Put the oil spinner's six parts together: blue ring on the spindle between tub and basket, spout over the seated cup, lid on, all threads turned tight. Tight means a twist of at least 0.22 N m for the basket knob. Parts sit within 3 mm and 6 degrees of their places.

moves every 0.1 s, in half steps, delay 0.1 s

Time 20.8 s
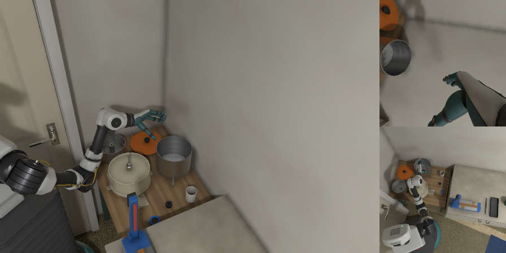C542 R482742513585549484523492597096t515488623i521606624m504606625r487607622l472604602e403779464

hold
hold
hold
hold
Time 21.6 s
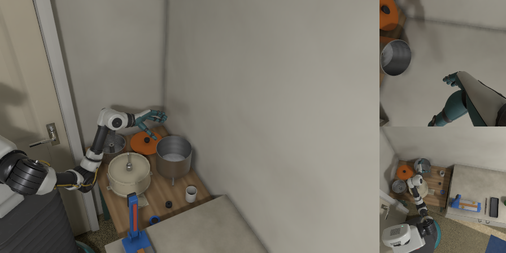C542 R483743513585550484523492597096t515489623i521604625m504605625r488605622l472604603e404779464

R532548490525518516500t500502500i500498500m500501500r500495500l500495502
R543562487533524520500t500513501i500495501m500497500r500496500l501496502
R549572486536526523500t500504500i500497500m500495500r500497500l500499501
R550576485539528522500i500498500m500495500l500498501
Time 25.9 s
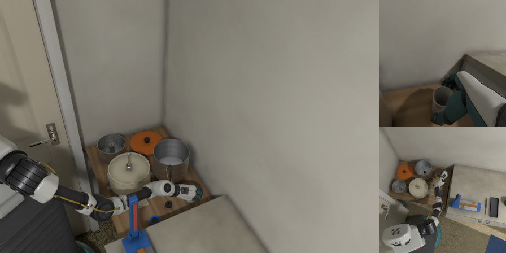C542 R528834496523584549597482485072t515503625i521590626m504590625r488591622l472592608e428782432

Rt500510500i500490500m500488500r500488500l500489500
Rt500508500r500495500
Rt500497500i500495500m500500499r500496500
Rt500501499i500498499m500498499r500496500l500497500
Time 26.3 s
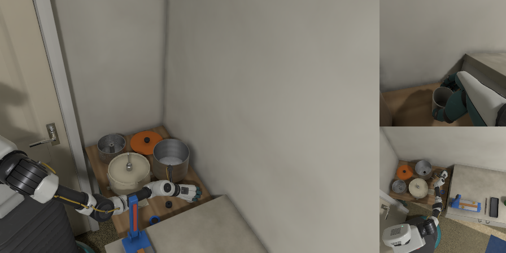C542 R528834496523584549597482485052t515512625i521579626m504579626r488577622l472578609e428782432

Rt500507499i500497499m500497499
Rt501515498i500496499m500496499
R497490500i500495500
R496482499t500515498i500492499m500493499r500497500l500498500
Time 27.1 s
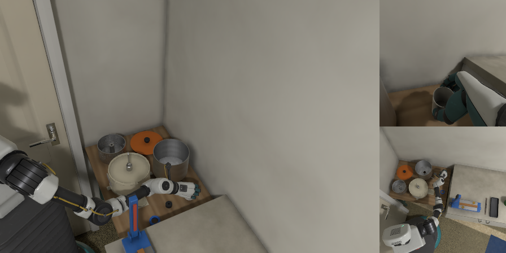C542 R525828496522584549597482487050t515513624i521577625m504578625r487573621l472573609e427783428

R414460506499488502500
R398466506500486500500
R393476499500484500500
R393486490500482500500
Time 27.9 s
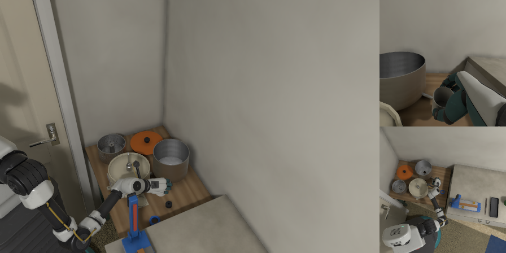C542 R486820493511584553598482508050t515513624i521577625m504578625r487573621l472573609e410792403

R405508467500472500500
R416512476502474501500
R434520486503480500500
R453526494501486498500
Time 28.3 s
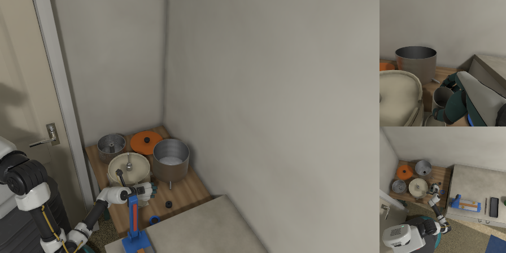C542 R468822486501584554595482526050t515513624i521577625m504578625r487573621l472573609e401791387

R472526499500492500500
R487522502
R496514502
Rt499515498
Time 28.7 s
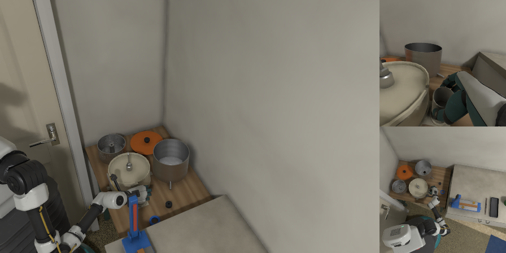C542 R463827486499584554594482530050t515513624i521577625m504578625r487573621l472573609e395792385

R500500500
hold
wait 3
R499498504
R500498506
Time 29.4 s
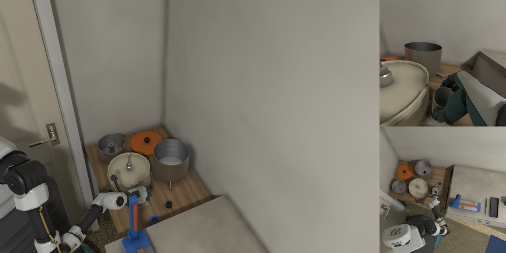C542 R463828485499584554594482530050t515513624i521577625m504578625r487573621l472573609e395792385

hold
hold
hold
R499500502
R499502502
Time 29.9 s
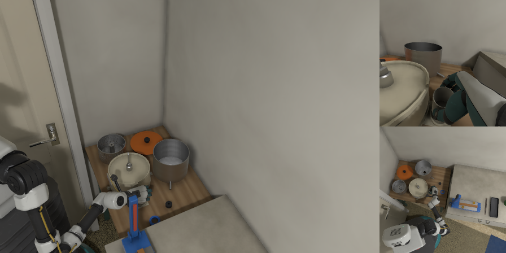C542 R463828486499584554594482530050t515513624i521577625m504578625r487573621l472573609e395792386

R499504502497500500500
R497504503
R499506504497500500500
R499508504497502500500
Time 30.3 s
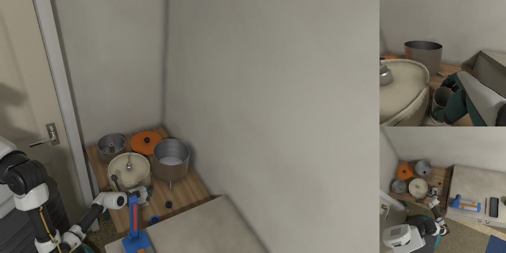C542 R463830486498585553594483530050t515513624i521577625m504578625r487573621l472573609e395792387

R499508502497502500500
R499508502497500500500
R499510502
R499508502
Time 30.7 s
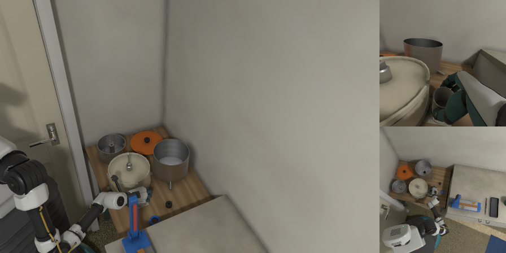C542 R463832486499585552594483530050t515513624i521577625m504578625r487573621l472573609e394793388

R499508502
R499506502
hold
R499498502
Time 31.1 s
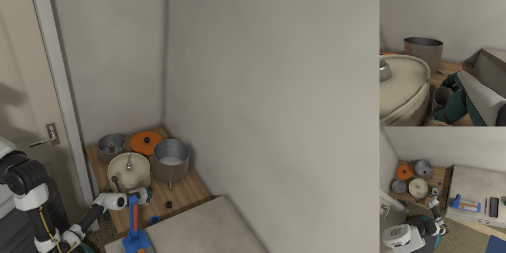C542 R463833486499585552594483530050t515513624i521577625m504578625r487573621l472573609e394793389

hold
hold
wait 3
R499496502t499510500i499496500m501496500r500499500
Rt500502500i500499500m500499500r500499500
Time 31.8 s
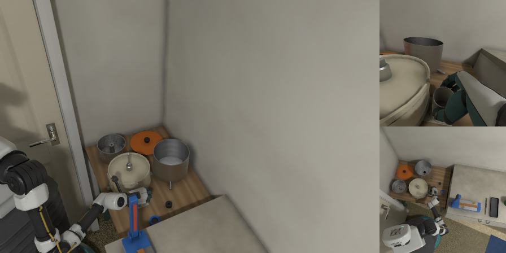C542 R463833486498586552594483530050t515513624i521577625m504578625r487573621l472573609e394793389

R499496502t500499500i500501500m500501500r500502500l500502500
R499494502t500497500i500504500m500504500r500504500l500504500
Rt500494500i500508500m500507500r500509500l500509500
R499494502t500491500i500511500m500510500r500515500l501515500
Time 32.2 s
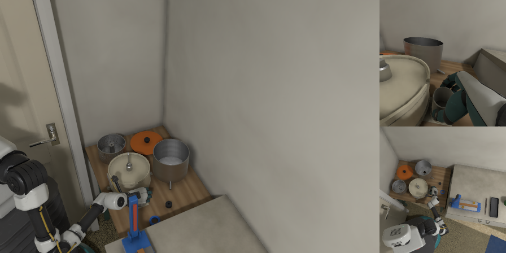C542 R463833486498586552594484530053t515511624i521578625m504579626r487574621l472574609e394793389

R498490499t500495500i500508500m500507500r500512500
R498482496
R499464492t500501500l500503499
R502448488498498499500
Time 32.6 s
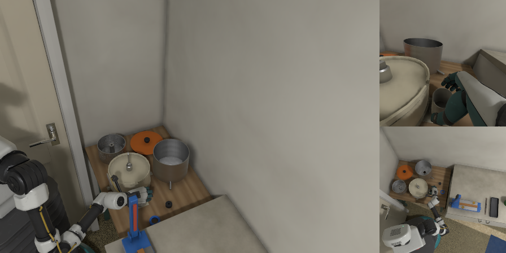C542 R463831486498586552594483530071t515503624i521589625m504589626r487589621l473590609e394793387

R508434491497494495500
R515430497493490489500
R527434512490482484500
R534440528487476478500
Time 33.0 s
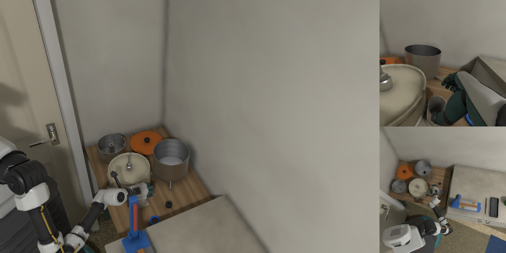C542 R465819484500587550592481534070t515504624i521589625m504589626r487590621l473591608e402789382

R541446548486470473500
R542452565489464470500
R541456579492462469500
R537460586493462471500
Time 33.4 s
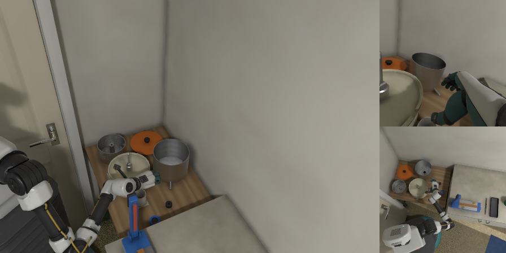C542 R473809492506590543578469554070t515504624i521589625m504589626r487590621l473591608e413787388

R534466589495462469500
R533472591495462469500
R528480584496466473500
R523486575497470479500
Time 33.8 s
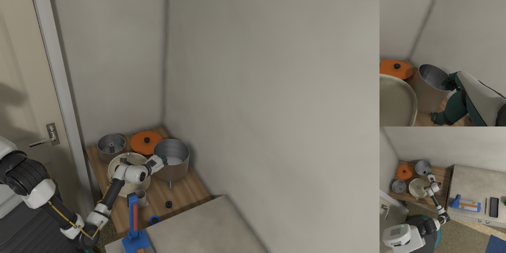C542 R481802510513590541553458574070t515504624i521589625m504589626r487590621l473591608e418789408

R516492553497478485500
R508494533499486489500
R504496514
R499496504500498497500
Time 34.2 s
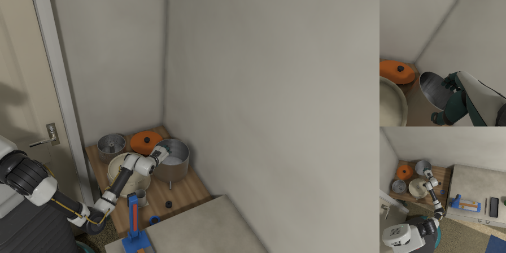C542 R485801522517589542535455582070t515504624i521589625m504589626r487590621l473591608e421788421

hold
hold
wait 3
R497496497
R495496496
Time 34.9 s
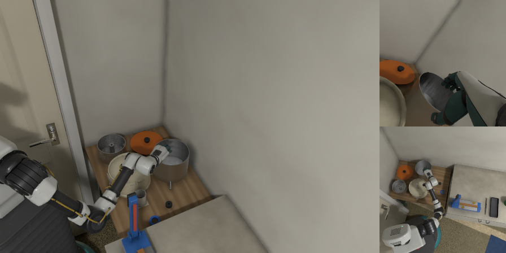C542 R485801522517589542534455582070t515504624i521589625m504589626r487590621l473591608e421787421

hold
hold
hold
R497506500t500512500i500488500m500488500r500488500l500488501
R497518500
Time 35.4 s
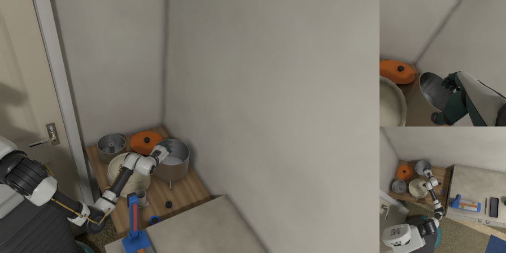C542 R485801522517589542534455582070t515504624i521589625m504589626r487590621l473591608e421788421

R497536500t500511500i500488500m500488500r500488500l500489500
R499548502t500509500i500495500r500495500l500497499
R499556502t500502500i500495500m500494500r500495500l500497500
R499554502t500503500i500496500r500496500l500496500
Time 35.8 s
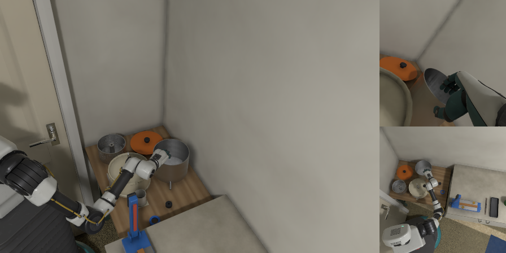C542 R485809522517589542534455582041t515519625i521575625m504575626r487575622l473577609e419789421

R497544500t500501500i500499500m500499500
R497532500t501507499i500497499m500498499l500498500
R498520499t500502500i500498500
R498510499t500506499i500495500m500497500
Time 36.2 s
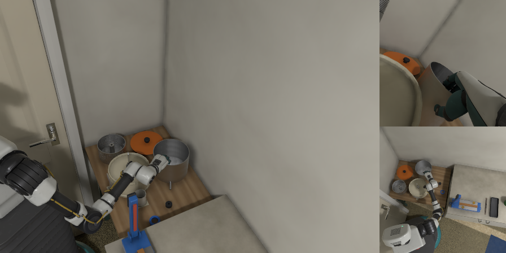C542 R485818522517589542534455582033t515523624i521571625m504571625r487572622l473574609e417790422

Rt500499500i500501500m500501500
Ri500502500
hold
hold
hold
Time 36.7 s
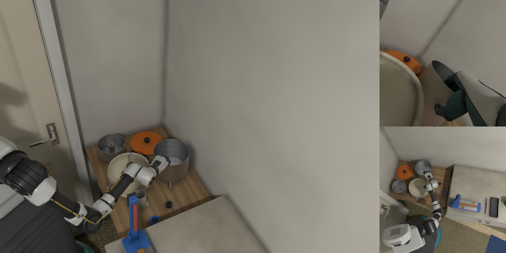C542 R485819522517589542534455582034t515523624i521571625m504572625r487572622l473574609e417790422

Rt500504500i500496500m500496500r500495500l500495500
hold
Rt500504500i500495500m500496500r500495500l500495500
Rt500503500i500496500m500496500r500495500l500495500
Rt500503500i500496500m500496500r500495500l500495500
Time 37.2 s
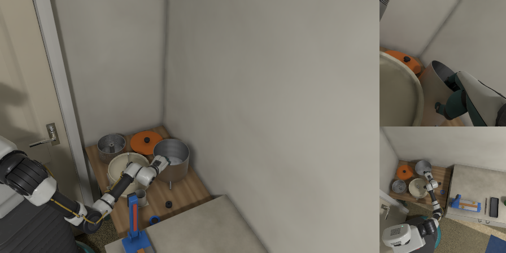C542 R485819522517589542534455582025t515527624i521566625m504567625r487566622l472568609e417790422

Rt500503500i500495500m500496500r500495500l500494500
Rt500503500i500495500m500496500r500495500l500494500
Rt500503500i500495500m500496500r500495500l500499500
Rt499504500i500495500m500496500r500495500l500501500
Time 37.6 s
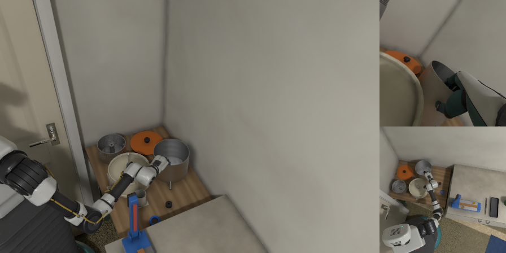C542 R486819522517589542534455582016t516530624i521560625m504562625r487560622l472562610e417790422

Rt499498500i500495500m500496500r500495500
Ri500495500m500496500r500495500
Rt500497500i500499500m500495500r500495500
Rm500495500
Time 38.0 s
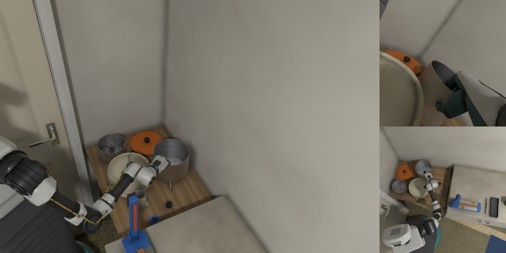C542 R486819522517589542534455582012t515530624i521556626m504557625r487553622l472564610e417790422

Rm500495500
Rt501505499i500497499m500500499r500498500l500499500
Rt502518495i499490496m500498498l501498499
Rt503531488i499483493m501495497l501497499
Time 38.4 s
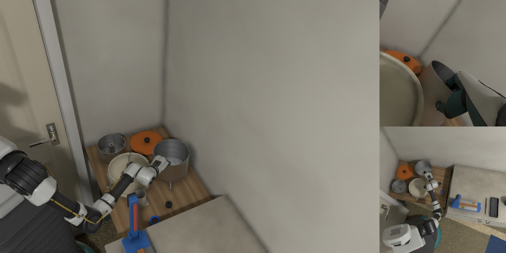C542 R486819522517589542534455582009t515530624i521555625m504552625r487551622l472563610e417790422

Rt505537481i498480490m501491496
R497490500t504534481r501495497
R497482500t504535481i497479490m500493496r502492496l500498500
R497466500
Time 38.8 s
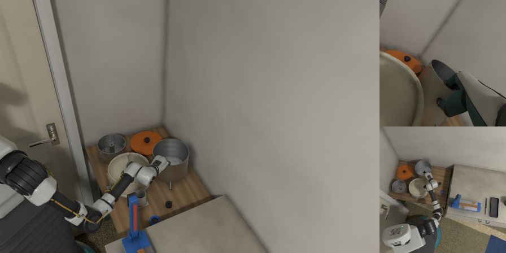C542 R485820522516590541534456583000t516537623i522551624m505549623r487550622l473562609e417790423

R497444500r501494497
R494426500
R492410501505496497500
R489402501
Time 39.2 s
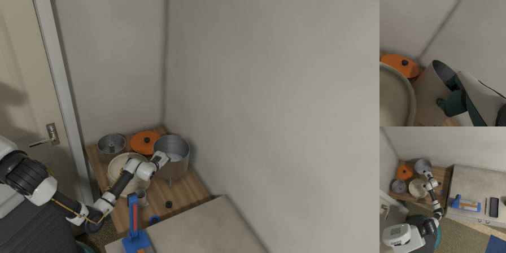C542 R485810522516590541534456583000t516536623i520550624m504549623r487548621l473560609e419789422

R489400501503494497500
R486404501501494498500
R484404500501492498500
R479404500503490500500
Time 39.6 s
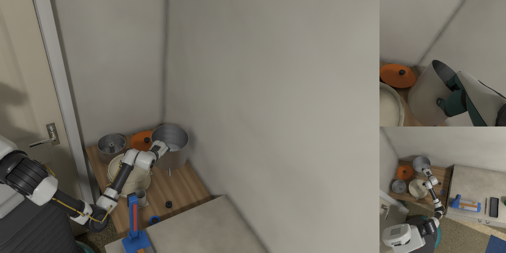C542 R483791523515590541531456584000t516536623i520550624m504549623r487548621l472560609e424786422

R479406500504490498500
R480404502504492498500
R482402503503492497500
R483402504503492497500t503536480i499481490l500499500
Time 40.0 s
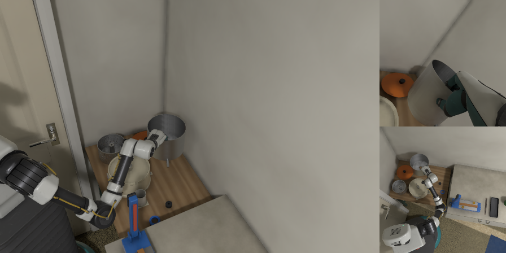C542 R480773523512590542526457586000t516536623i520550624m504548623r487548621l472560609e430781424

R485402503504494498500
R486408501504494498500
R487416500504494498500
R488434498505496497500
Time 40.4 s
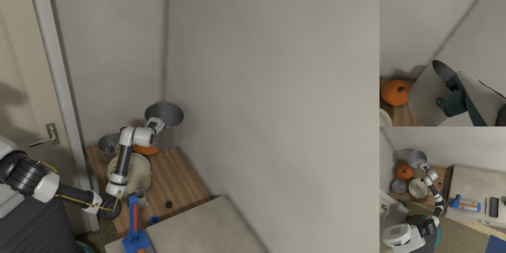C542 R477755524510590542521457588000t516536623i521550624m504548623r487548621l472560609e437775429

R491452498505498497500
R493470499505498497500
Rt502536481i498481491r501495498l501498500
R496490499
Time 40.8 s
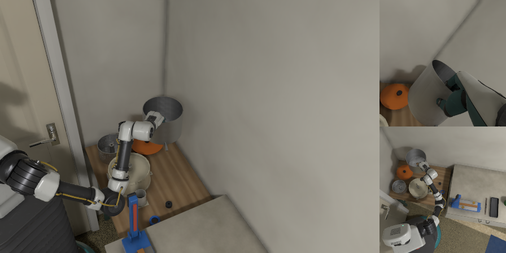C542 R476748524510590543519456587000t516536623i521550624m504548623r487548621l472560609e439771432

hold
hold
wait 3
R494490500
hold
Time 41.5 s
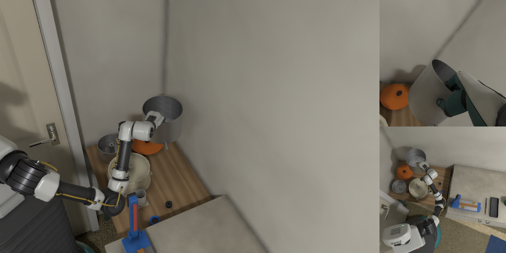C542 R476748524510590543519455587000t516536623i521550624m504548623r487548622l473559609e440771432

hold
hold
B499500500
B491503501
B477508502
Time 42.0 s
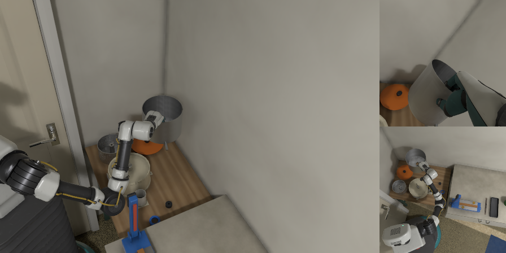C542 R476747524510590543519455587000t516536623i521550624m504548623r487548622l473559609e439771432

R490488494505500497500 B463513503
B454515503
B451516503
B454515503
